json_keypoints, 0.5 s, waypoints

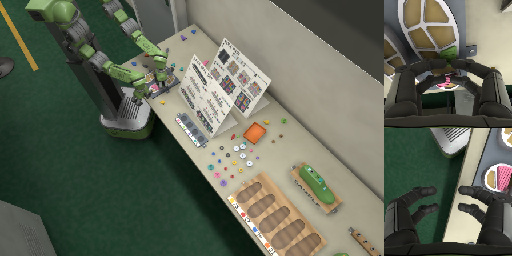R 387 -317 67, -17 11 -98, 52 86 0, 36, tips 18 -27 131, 18 26 131, -18 26 130, -18 -26 131. L 468 -168 28, -15 -10 -98, 53 -85 1, 5, tips 18 11 126, 18 -10 126, -18 -11 130, -18 11 130. Base. Camera 996 -1274 1593, -15 46 -88, 98 17 -8
{"right": {"points": [407.0, -329.5, 185.1, 372.2, -340.7, 67.4, 401.3, -292.6, 67.6], "thumb": [18.4, -26.5, 131.0], "index": [18.4, 25.7, 130.8], "middle": [-18.4, 26.2, 130.3], "ring": [-18.4, -26.1, 130.7]}, "left": {"points": [485.2, -155.8, 145.7, 474.4, -178.8, 27.8, 461.0, -157.6, 27.5], "thumb": [18.4, 11.3, 126.1], "index": [18.4, -9.8, 125.6], "middle": [-18.4, -11.2, 129.7], "ring": [-18.4, 11.4, 129.7]}, "base": [0.0, 0.0, 0.000]}

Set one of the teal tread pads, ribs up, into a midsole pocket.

{"right": {"points": [407.4, -329.0, 186.0, 372.4, -340.7, 68.5, 401.4, -292.9, 68.4], "thumb": [18.4, -25.8, 131.8], "index": [18.4, 25.4, 130.8], "middle": [-18.4, 25.8, 131.0]}, "left": {"points": [490.6, -114.6, 175.3, 486.6, -151.5, 57.6, 454.8, -102.7, 57.7], "thumb": [18.4, 27.8, 130.8], "index": [18.4, -27.4, 130.4], "middle": [-18.4, -27.0, 130.4], "ring": [-18.4, 26.9, 130.5]}, "base": [0.7, -0.3, 0.000]}
